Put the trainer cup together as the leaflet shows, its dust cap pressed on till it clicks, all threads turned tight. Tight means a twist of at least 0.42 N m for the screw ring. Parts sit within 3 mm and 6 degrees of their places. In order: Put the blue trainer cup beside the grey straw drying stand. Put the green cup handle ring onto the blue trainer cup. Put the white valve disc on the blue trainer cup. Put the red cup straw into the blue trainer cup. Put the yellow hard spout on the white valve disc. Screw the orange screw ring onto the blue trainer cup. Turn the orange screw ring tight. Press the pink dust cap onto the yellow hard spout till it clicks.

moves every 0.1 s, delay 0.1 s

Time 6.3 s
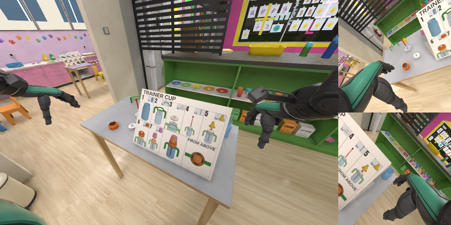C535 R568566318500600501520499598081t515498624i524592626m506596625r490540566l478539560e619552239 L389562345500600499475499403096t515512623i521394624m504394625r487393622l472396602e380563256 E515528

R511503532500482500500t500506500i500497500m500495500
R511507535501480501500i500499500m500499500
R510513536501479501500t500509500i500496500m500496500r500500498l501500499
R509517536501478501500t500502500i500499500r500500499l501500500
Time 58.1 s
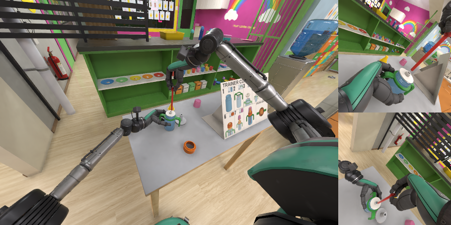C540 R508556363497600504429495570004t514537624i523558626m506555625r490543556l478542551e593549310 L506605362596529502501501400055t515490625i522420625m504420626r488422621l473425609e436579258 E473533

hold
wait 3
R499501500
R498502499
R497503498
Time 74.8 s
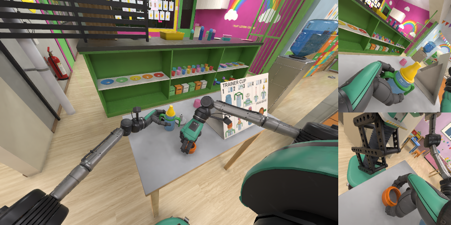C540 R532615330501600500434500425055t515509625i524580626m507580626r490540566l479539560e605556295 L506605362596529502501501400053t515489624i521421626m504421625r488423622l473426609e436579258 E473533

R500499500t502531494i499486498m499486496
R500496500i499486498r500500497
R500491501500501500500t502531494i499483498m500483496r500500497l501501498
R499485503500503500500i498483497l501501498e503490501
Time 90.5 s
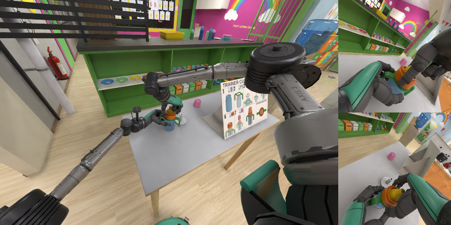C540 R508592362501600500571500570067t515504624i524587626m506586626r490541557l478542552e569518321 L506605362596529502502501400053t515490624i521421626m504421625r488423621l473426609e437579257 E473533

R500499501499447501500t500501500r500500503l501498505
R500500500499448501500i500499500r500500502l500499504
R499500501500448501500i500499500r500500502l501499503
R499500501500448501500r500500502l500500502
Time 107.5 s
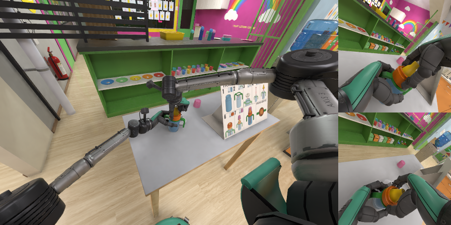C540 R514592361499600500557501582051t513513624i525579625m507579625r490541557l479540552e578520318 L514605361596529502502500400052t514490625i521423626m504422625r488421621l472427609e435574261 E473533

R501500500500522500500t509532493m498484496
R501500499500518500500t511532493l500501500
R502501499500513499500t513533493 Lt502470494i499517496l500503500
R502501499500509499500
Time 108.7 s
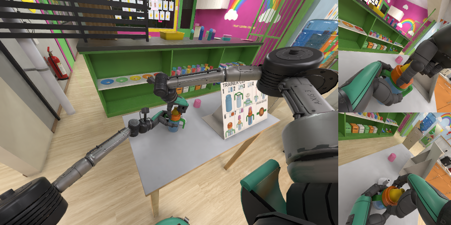C540 R514592361499600500577501563051t513513624i524579626m506579625r490543556l478542551e572520320 L515605361596529499499500400049t513488624i521424626m504422626r488421622l472425609e436574261 E473533

R500500500500501500500t499499500
R500500500500502500500t500499500i500502500m500502500
Rt501499500i500502500m500503500
Rt501496500i500504500m500505500
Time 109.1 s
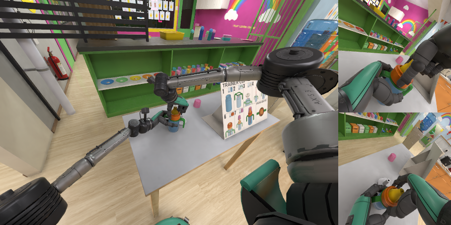C540 R514592361499600500578501563055t512510624i525580626m506580626r490543556l478542551e572520320 L515605361596529500500500400049t514488624i521424625m504423625r488422622l472427609e436574261 E473533

R500500499500501500500t502492500i500509500m500509500r500499502l500500503
Rt503489500i499511500m500511500r500498506l501498505
R500498500t502494500i499508500m500507500r500498505l501497506
R500496500r500497504l500499503
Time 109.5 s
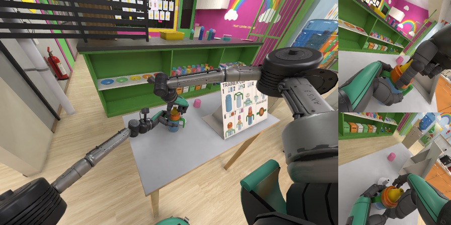C540 R514592361499600500579501562071t514503625i525589626m506589626r490542558l478541553e572520321 L515605361596529500500500400049t515488624i521425625m504423625r488422622l472427609e436574261 E473533

R500489500t500501500r500498503l500500502
R500483500t500501500r500499503l500500502
R500474500
R500469500t500501500m500499500r500501503l501499502
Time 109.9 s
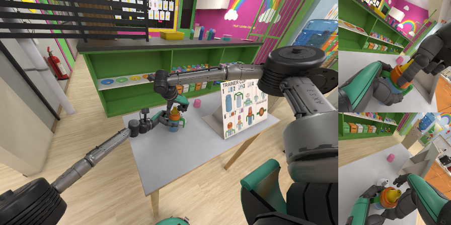C540 R514587361499600500579501562076t515501624i524592626m506592626r490539564l478540558e573518320 L515605361596529500500500400049t515488624i521425625m504423625r488422622l472427609e436575261 E473533

R504469504500499500500t500505500i500496500m500495500e505488495
R510474510e509490494
R521482519500497499500m500495500e515495493
R530490527500496499500t500504500i500496500e520501492 Lt503470494r500505499
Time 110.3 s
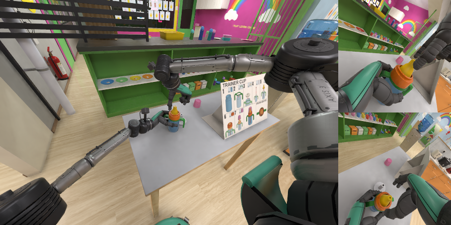C540 R516575364499600500578501563069t515505624i524589626m506588626r490540566l479539559e577514318 L515605361596529500500501400049t515488624i521425625m504423625r488422622l472427609e436574261 E473533

R537496535500495500500t500505500i500499500m500498500e523505491
R541500540500494500500t500501500e523508491
R541503542501494500500t500502500i500499500m500498500e520509492
R539507542501494499500t500499500m501500500e513508495
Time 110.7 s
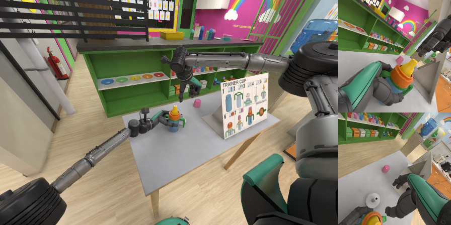C540 R529574376499600499574501568063t515508624i524587626m506586626r490540566l479539559e583516315 L515605361596529500500500400049t516488624i521425625m504423625r488422621l472427609e436574261 E473533

R535515542501495499500e507509498
R532522542501495500500m500501500e501510502 Lt500470494
R530529541501495500500
R528532541501495500500
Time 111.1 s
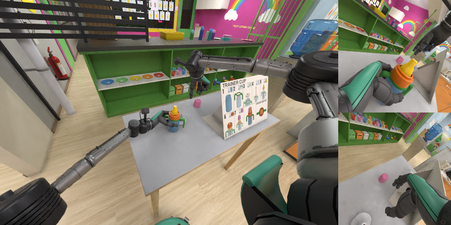C540 R545581395499600499568501574063t515508624i524586626m507586626r490540566l479539559e586521315 L515605361596529500500500400049t516488624i521425625m504423625r488423621l472428609e436574261 E473533

R526534541501495500500
R523533540501495500500
R520530536501495500500
R516526531501496500500
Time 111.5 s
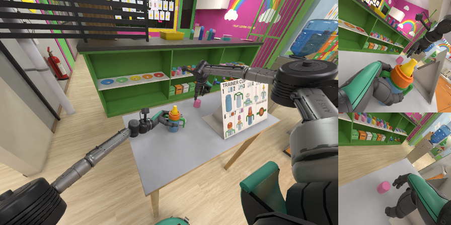C540 R554592409500600499563501578063t515508624i524586626m506586626r490540566l479539559e581526318 L515605361596529501500500400049t516488624i521425625m504423625r488423621l472428609e436574261 E473533

R511518522
R506511514501498500500
R502505507501499500500
hold
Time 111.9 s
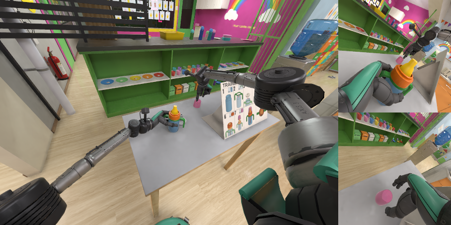C540 R560600419500600499559501580063t515508624i524586626m506586626r490540566l479539559e574532321 L515605361596529500500500400049t516488624i521425625m504423625r488423621l472428609e436574261 E473533

R499501500 Lt499469494l502501500
hold
hold
R499502500
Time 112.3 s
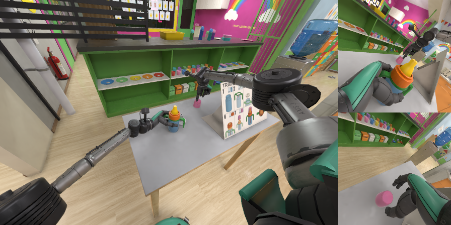C540 R560601420500600500560500580063t515508624i524586626m506586626r490540566l479539559e574532321 L515605361596529500500500400049t515488624i521425625m504423625r488423621l472427609e436574261 E473533

R498505500
R496510500
R496515501e493504501
R497518501e492506502
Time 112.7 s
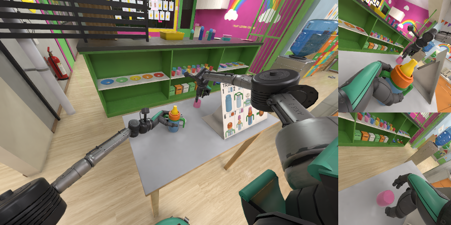C540 R559603420500600500560500580063t515508624i524586626m506586626r490540566l479539559e573533322 L515605361596529500500500400049t515488624i521425625m504423625r488423621l472427609e436574261 E473533

R499519500t500502500i500498500m500497500e493507502
R500515500t500508500i500493500m500491500 Lt499469494i500515497r501504500l500502500
R501510500t500512500i500489500m500488500
Rt500511500i500489500m500488500
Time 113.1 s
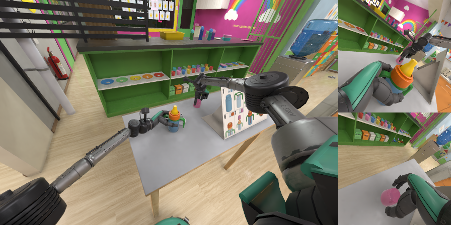C540 R559610420500600500560500580054t515512625i524582626m506581626r490540566l479539559e570536323 L515605361596529500500500400049t515488624i521425625m504423625r488422622l472427609e436574261 E473533

R499501500501500500500t500510500i500489500m500494500
Rt500499499i500499499m500499499
Rt501511498i499495499m500495498r500500498l500500499
Rt502523495i499490498m500489496r500500497l500500497
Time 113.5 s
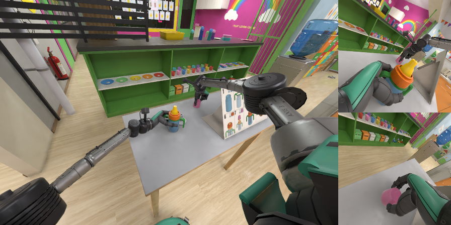C540 R558611420500600501560500580043t515516625i524575626m506575626r490540566l479539559e570536323 L515605361596529500500500400049t515488624i521425625m504423625r488422622l472427609e436574261 E473533

R501498500t503531492i498486497m500486495l501500497
R500496500r500500497
R498491498t502530492i498483496m499484495r500500497l501501498
R495487496500499500500t502529492l500500498
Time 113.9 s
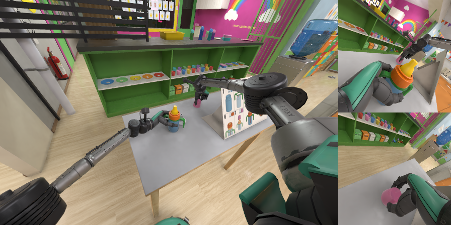C540 R559610420500600501560499580039t516519624i524574625m506574625r490540563l479539557e570536322 L515605361596529500500500400049t515488624i521425625m504423625r488422622l472427609e436574261 E473533

R490481492500498500500r500500497l500500498
R483476487500497500500i499485497r500500497l500500498
R475472481500496500500
R469470475499495500500r500501498l500501498
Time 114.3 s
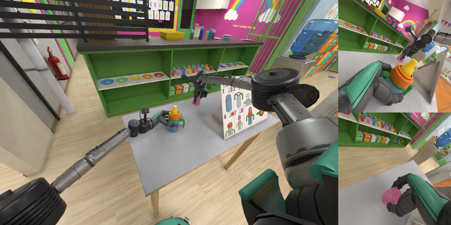C540 R555604417500600501558499582039t516519624i524573625m505573625r490540560l479539554e574531321 L515605361596529500500500400049t515488624i521425625m504423625r488422622l472427609e436574261 E473533

R466470471499495500500e513482493
R465471469499495500500t501528492m500486496r500501498e511483493
R466472467500494500500e511485493
R467473465499494500500t501527493i498487497m500487496r499501499l500501499e509486494
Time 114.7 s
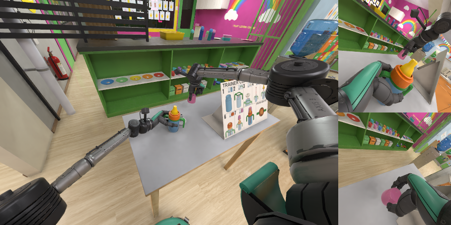C540 R542592406500600501552499585039t515519624i524573625m505573625r491541558l479540552e580524318 L515605361596529500500500400049t515488624i521425625m504423625r488422622l472427609e436574261 E473533

R468473463499494500500e508487493
R469474462499494500500t502526493r499502499e505489495
R471475460499494500500e505490495
R472476459499494500500e505491495
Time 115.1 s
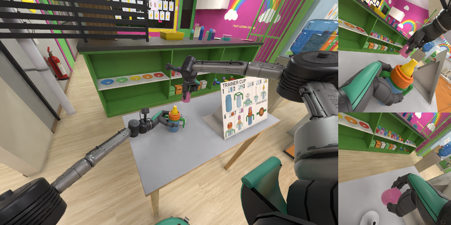C540 R529581391500600501545499589039t515519624i524573625m506573625r490542556l478541551e584519316 L515605361596529500500500400049t515488624i521425625m504423625r488422622l472427609e436574261 E473533

R474476458499494500500e504490495
R476478458499494500500
R478483460499494500500
R481490464499495500500
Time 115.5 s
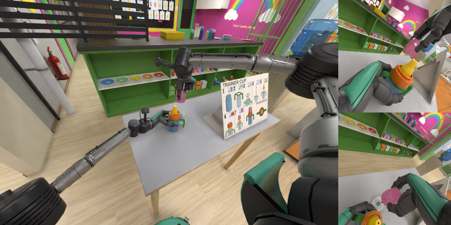C540 R519572375500600501537499593039t515519624i524573625m506573625r490542556l478541551e586515313 L515604361596529500500500400049t515488624i521425625m504423625r488422622l472427609e436574261 E473533

R485499471499496500500
R491508480
R496516489
R499519495
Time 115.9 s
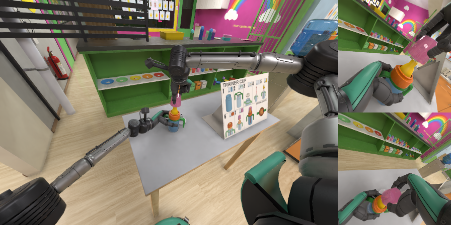C540 R513570363500600501532499595039t515519624i524573625m506573625r490542556l478541551e586515313 L515604361596529500500500400049t515488624i521425625m504423625r488422622l472427609e436574261 E473533

R500517498499499500500e499501501
R500512499e499502501
R500506500
hold
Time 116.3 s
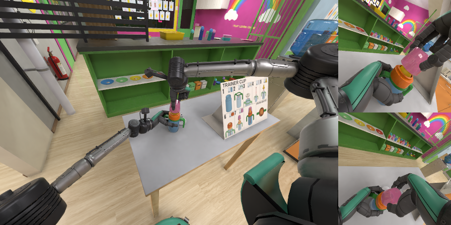C540 R512577362500600500531499595040t515518624i524573625m505573625r490542556l478541551e585516314 L515605361596529500500500400049t514488624i521425625m504423625r488422622l472427609e436574261 E473533

R500500500t502529492i498486497
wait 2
R500500500
R500501500499500499500
R500502500499500497500
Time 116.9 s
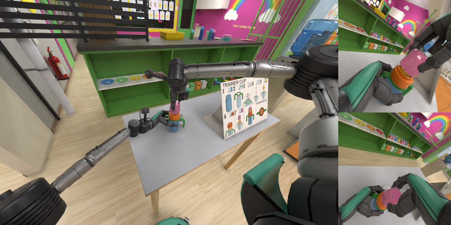C540 R512578362500600500531500595041t515518624i524574626m505573625r490542556l478541551e586517314 L515605361596529500500500400049t514488624i521425625m504423625r488422622l472427609e436574261 E473533

R500503499499500496500
R500504499
R500505499
R500505499
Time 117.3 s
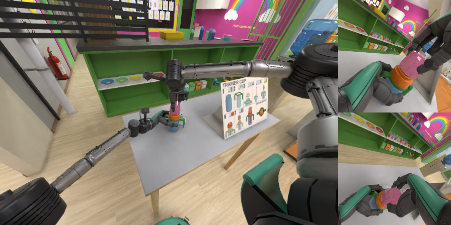C540 R512579361504600499531500595041t515518624i524574626m505573625r490542556l478541551e584517315 L515605361596529500500500400049t514488624i521425625m504423625r488422622l472427609e436574261 E473533

R500505499
R500505500
R500505500
R501505500
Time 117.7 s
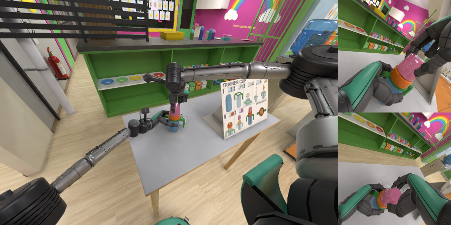C540 R512581361504600499531500595041t515518624i524574626m505573625r490542556l478541551e584517315 L515605361596529500500500400049t514488624i521425625m504423625r488422622l472427609e436574261 E473533

R501506499
R501508500
R500509500
R500510500499500499500 Lt502469494i499515497r500505499l502503500
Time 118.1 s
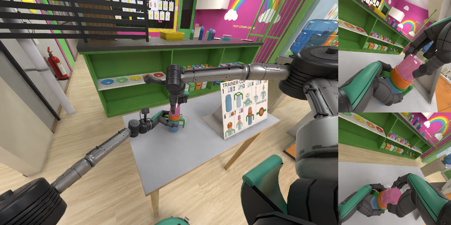C540 R512582362504600499531499595041t514517624i524574626m505573625r490542556l478541551e584518316 L515605361596529501500501400049t514488624i521425625m504423625r488422622l472427609e436575261 E473533

R501511500t503531492i498485496m501486496
hold
Ri499485496m500485495
R500501501 L500501501
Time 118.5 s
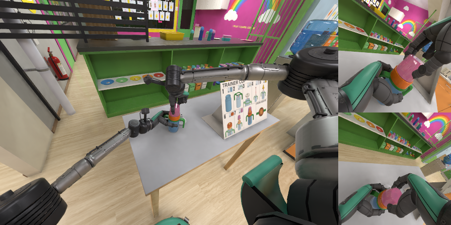C540 R512583362504600499531499595041t514517624i523573625m506573625r490542556l478541551e583518316 L515605361596529501500501400049t513488624i521425625m504423625r488422622l472427609e436575262 E473533

hold
hold
hold
hold
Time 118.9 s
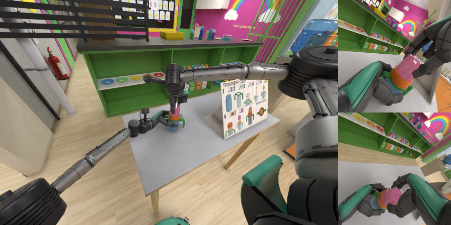C540 R512582361504600498531500595041t514517624i524573625m505573625r490542556l478541551e583518316 L515605361596529501500501400049t514488624i521425625m504423625r488422622l473427609e436575261 E473533

Lt502469494l500502500
R500500501500500500500
hold
hold
hold
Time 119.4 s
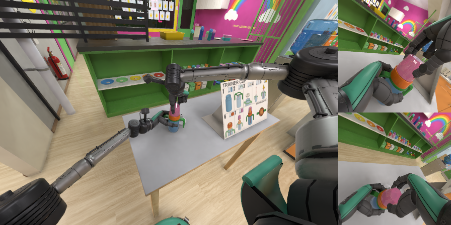C540 R512582361504600498531501595041t514517624i524573625m505573625r490542556l478541551e583518316 L515605361596529501500501400049t514488624i521425625m504423625r488422622l472427609e436575261 E473533

R500500500500500500500
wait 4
R501501499501499500500t501516498i499492499m500492498 L500500500500499500500t501484499i499507499m500504500r500502500l500501500
R501502499t499500500i500499500m500499500 L500500500500498500500t501500500i500501500m500501500r500501500l500500501
R501502499t500499500i500501500m500501500 L500500500499499500500t500501500i500499500m500499500r500499500l500499500
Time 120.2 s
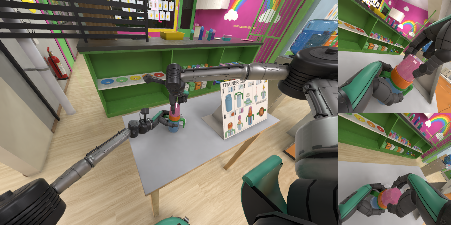C540 R512582361504600498531500595041t514516624i524573625m505573625r490542556l478541551e584518315 L515605361596529502501501400050t514489624i521425625m504423626r488422622l472427609e436575261 E473533

R500502500500501499500t500499500i500502500m500502500 L500500500499501500500t500501500i500498500m500498500r500498500l500498500
R500502500t500499500i500503500m500503500 Lt500501500i500498500m500497500r500497500l500497499
Rt500498500i500503500m500503500 Lt500501500i500497500m500497500r500497500l500497500
Rt501493500i500508500m500509500r500500503l500499502 Lt501506500i500490500m500492500r500492500l500488500
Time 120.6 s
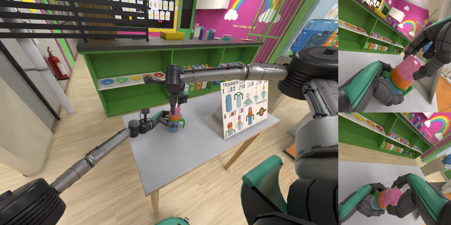C540 R513583361505600498532500595048t514513624i524576625m505576625r490542556l478541551e583518315 L515605361596529501501501400056t514492624i521422625m504420626r488419622l472424609e436575261 E473533

Rt501489500i500513500m501513500r500499504l501498505 Lt501510500i500485500m500487500r500487500l500482498
Rt501490500i500513500m501513500r500498507 L500500500t501513500i500484500m500484500r500484500l500480496
R500499500l500499502 Lt500508500i500488500
R500497500r500501503l500500502
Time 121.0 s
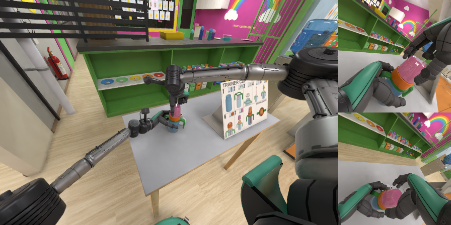C540 R513583361505600498532500595072t515503624i524590625m506590625r490541562l479539556e583518315 L515605361596529501501501400085t515505624i521404626m504404626r488403622l472402606e436575261 E473533

R500493500r500500502
R500486499r500500502 L500499500m500499500
R500480499i499500500l500500502 L499498500
R499472497r500500502 L494495499
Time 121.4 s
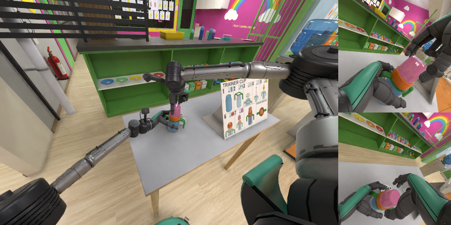C540 R513578361505600499532500595074t515502624i524591625m506591625r490541565l478539557e584517315 L515605361596529501501500400088t515505624i521402626m504402626r488402622l472401605e436574261 E473533

R498467494r500499501 L489491498
R497463489l501500501e501486495 L482484498
R496463485500500500500 L477479497
R496466483 L474474496
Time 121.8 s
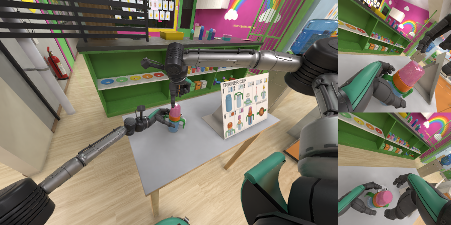C540 R512566358505600499532500595074t515502624i523591625m506591625r490540566l478539559e584514313 L510600360596529501501501400088t515505624i521402626m504402626r488401622l472401605e431573260 E473533

R496471484 L475472494500501500500
R497479488 L478467491
R498486493 L481465489
R499494497 L485466489e472476494
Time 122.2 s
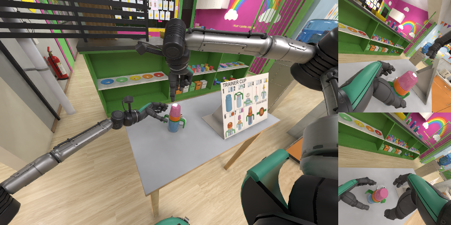C540 R511556352505600499532500595074t515502624i523591625m506591625r490540566l479539559e584510312 L500588358596529501501501400088t515505624i521402626m504402626r488401622l472401605e419567258 E473533

R500497499 L488470490e477478495
L492478492e484484496
L495487495e491491497
L498493497
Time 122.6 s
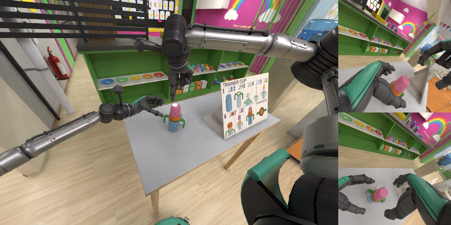C540 R510554352505600499532500595074t515502624i523591625m506591625r490540566l479539559e584509312 L495578354596529501501501400088t515505624i521402626m504402626r488401622l472401605e409559256 E473533

hold
hold
hold
hold
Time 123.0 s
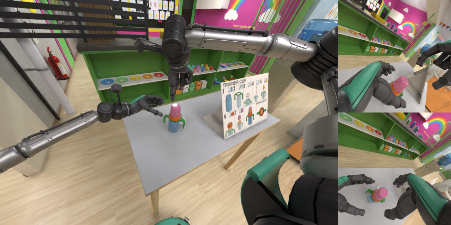C540 R510555352505600499532500595074t515502624i523591625m506591625r490540566l479539559e584509312 L495577354596529501500501400088t515505624i521402626m504402626r488401622l472401605e408557256 E473533

hold
L500500500
hold
hold
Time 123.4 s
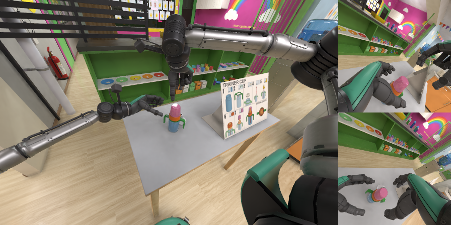C540 R510555352505600499532500595074t515502624i523591625m506591625r490540566l479539559e584509312 L495577354596529501500501400088t515505624i521402626m504402626r488401622l472401605e408558256 E473533

hold
hold
hold
hold
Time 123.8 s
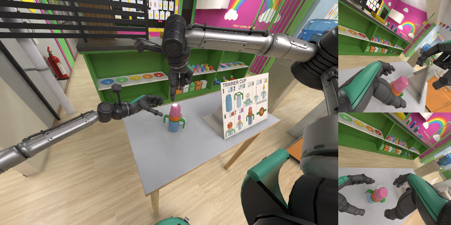C540 R510555352505600499532500595074t515502624i523591625m506591625r490540566l479539559e584509312 L495577354596529501500501400088t515505624i521402626m504402626r488401622l472401605e408558256 E473533

done
